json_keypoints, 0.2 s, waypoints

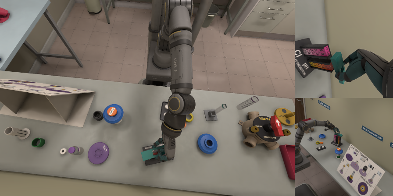R 622 -21 159, 21 -53 -82, 93 37 0, 16, tips 13 18 104, 13 56 105, 5 38 53. Base. Camera 645 -67 680, -42 -2 -91, -10 99 3
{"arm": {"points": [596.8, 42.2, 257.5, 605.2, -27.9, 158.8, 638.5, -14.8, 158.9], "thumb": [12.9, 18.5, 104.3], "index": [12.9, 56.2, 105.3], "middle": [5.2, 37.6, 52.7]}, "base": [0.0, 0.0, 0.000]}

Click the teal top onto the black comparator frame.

{"arm": {"points": [603.8, 71.5, 243.4, 615.3, 2.6, 145.3, 634.7, 8.6, 145.5], "thumb": [13.9, 32.5, 101.2], "index": [14.8, 42.3, 101.4], "middle": [5.2, 37.6, 52.6]}, "base": [0.1, -0.2, 0.000]}
